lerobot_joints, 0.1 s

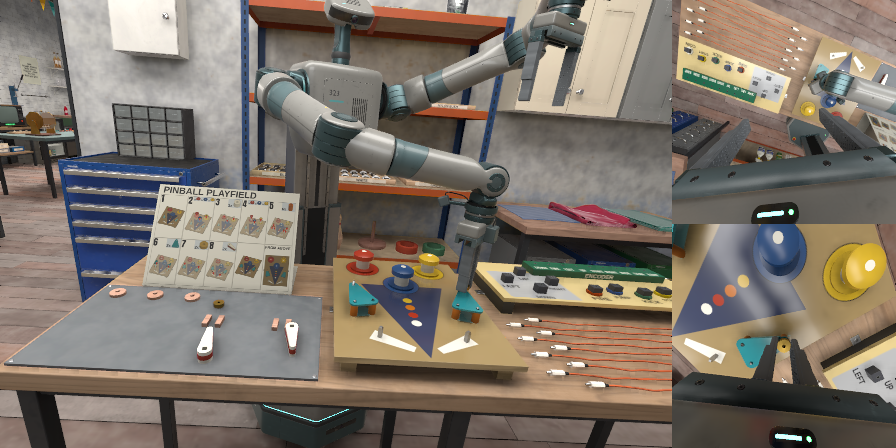R joints 75 3 -93 67 -103 81 -135, 656 55 90, 0 0 -100, -35 94 0, 23. L joints 120 35 -97 83 -67 103 -130, 631 232 533, 0 0 -100, 0 -100 0, 128. Torso joints 834. Base. Camera 1130 -598 452, -82 48 -30, 48 87 7
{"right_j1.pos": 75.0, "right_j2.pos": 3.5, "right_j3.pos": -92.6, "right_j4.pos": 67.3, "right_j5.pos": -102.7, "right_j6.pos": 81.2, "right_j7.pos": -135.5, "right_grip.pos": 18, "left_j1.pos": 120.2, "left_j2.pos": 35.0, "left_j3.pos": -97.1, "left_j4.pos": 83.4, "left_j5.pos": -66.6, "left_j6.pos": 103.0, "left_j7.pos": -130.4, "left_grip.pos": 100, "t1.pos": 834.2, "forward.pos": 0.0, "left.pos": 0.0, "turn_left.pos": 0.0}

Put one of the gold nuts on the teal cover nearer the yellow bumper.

{"right_j1.pos": 73.7, "right_j2.pos": 3.7, "right_j3.pos": -90.6, "right_j4.pos": 67.7, "right_j5.pos": -104.9, "right_j6.pos": 82.3, "right_j7.pos": -99.1, "right_grip.pos": 0, "left_j1.pos": 120.2, "left_j2.pos": 35.0, "left_j3.pos": -97.1, "left_j4.pos": 83.4, "left_j5.pos": -66.6, "left_j6.pos": 103.0, "left_j7.pos": -130.5, "left_grip.pos": 100, "t1.pos": 834.1, "forward.pos": 0.1, "left.pos": 0.1, "turn_left.pos": 0.0}
